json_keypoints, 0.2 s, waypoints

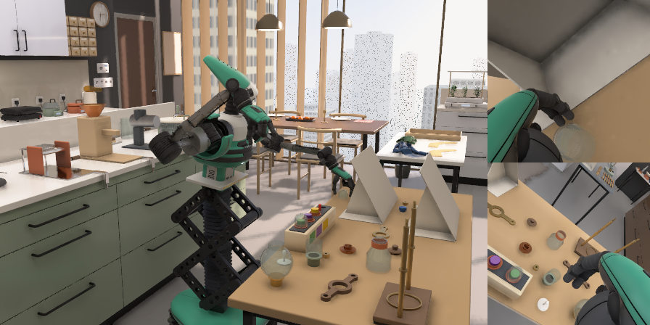R 364 -377 1177, -1 0 -100, 100 -1 -1, 64, tips 15 7 124, 24 86 126, 7 86 125, -10 41 66, -22 39 59. L 485 373 808, 0 1 -100, -100 0 0, 64, tips 15 -7 124, 24 -86 126, 6 -86 125, -10 -40 66, -22 -39 60. Base. Camera 1040 -1907 1470, -43 88 -21, 90 44 0
{"right": {"points": [364.8, -377.1, 1296.8, 321.9, -376.6, 1177.1, 405.7, -377.4, 1176.4], "thumb": [15.0, 7.4, 124.3], "index": [23.9, 86.0, 125.6], "middle": [6.6, 86.4, 125.3], "ring": [-10.2, 40.6, 65.8], "little": [-21.6, 38.8, 59.5]}, "left": {"points": [485.1, 372.4, 928.1, 443.7, 373.0, 808.0, 527.3, 373.1, 808.3], "thumb": [15.1, -7.4, 124.4], "index": [23.8, -86.3, 125.6], "middle": [6.2, -85.9, 125.3], "ring": [-9.7, -40.0, 66.5], "little": [-21.7, -39.1, 60.0]}, "base": [0.0, 0.0, 0.000]}

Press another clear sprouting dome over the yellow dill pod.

{"right": {"points": [364.9, -377.1, 1296.7, 322.0, -376.6, 1177.1, 405.7, -377.4, 1176.3], "thumb": [15.0, 7.1, 124.3], "index": [23.9, 86.8, 125.6], "middle": [6.6, 86.3, 125.3], "ring": [-10.3, 40.7, 65.8], "little": [-21.1, 39.3, 59.1]}, "left": {"points": [485.1, 372.4, 928.3, 448.3, 373.0, 808.2, 522.8, 373.1, 808.4], "thumb": [15.1, -12.4, 124.4], "index": [23.8, -82.3, 125.6], "middle": [6.2, -80.9, 125.3], "ring": [-10.3, -39.8, 65.7], "little": [-21.5, -39.2, 60.1]}, "base": [0.0, 0.2, 0.000]}
